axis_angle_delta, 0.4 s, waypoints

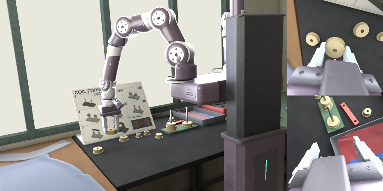R 338 -164 149, 6 68 -73, 99 -11 -2, 93. L 314 434 88, 1 1 -100, 9 -100 -1, 49. Base. Camera -832 747 460, 90 -39 -18, -41 -91 -7

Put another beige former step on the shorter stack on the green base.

right position: 0.0 0.0 0.0
left position: 0.0 -3.8 4.4; rotation: -0.77 0.63 -0.08 0.5; gripper: 3.9
base: 0.0 0.0 0.0
